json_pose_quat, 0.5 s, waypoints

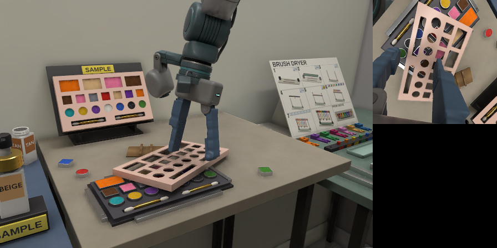R 463 -165 54, 10 24 -97, 99 3 11, 72. Base. Camera 132 315 291, 51 -80 -31, -84 -55 2
{"arm": {"position": [0.463, -0.165, 0.054], "rotation": [0.046, -0.687, -0.715, -0.121], "gripper": 0.072}, "base": [0.000, 0.000, 0.000]}

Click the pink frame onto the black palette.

{"arm": {"position": [0.463, -0.165, 0.036], "rotation": [0.044, -0.688, -0.714, -0.121]}}
